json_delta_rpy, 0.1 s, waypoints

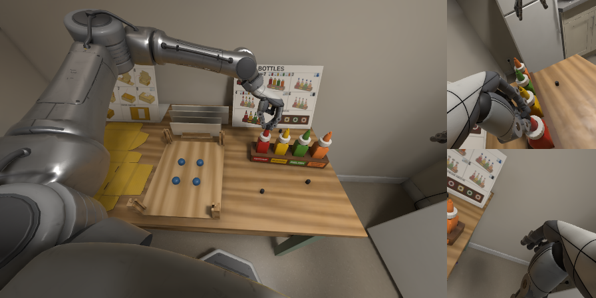R 538 -439 247, 0 0 -100, 100 0 0, 104, tips 9 -10 133, 25 112 135, 6 113 135, -11 113 131. L 595 14 173, -19 -8 -98, -36 93 0, 0, tips 17 -41 133, 27 -64 136, 6 -51 133, -11 -47 60. Base. Camera 128 24 534, 62 22 -75, 33 -94 0

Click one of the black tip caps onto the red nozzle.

{"right": {"position": {"x": 0.4, "y": -0.2, "z": -0.1}, "rotation": {"roll": -0.1, "pitch": 0.0, "yaw": 0.0}, "middle": {"middle_x": 0.1, "middle_y": 0.0, "middle_z": 0.0}}, "left": {"position": {"x": -0.1, "y": 0.0, "z": -0.3}, "rotation": {"roll": 0.3, "pitch": 0.1, "yaw": -0.3}, "grip": 0.01, "thumb": {"thumb_x": 0.1, "thumb_y": 0.5, "thumb_z": 0.0}, "index": {"index_x": -1.0, "index_y": -1.0, "index_z": 0.0}, "middle": {"middle_x": 0.0, "middle_y": -0.8, "middle_z": 0.0}, "ring": {"ring_x": 0.0, "ring_y": -0.1, "ring_z": 0.0}}, "base": {"forward": 0.2, "left": -0.8, "turn_left": 0.0}}
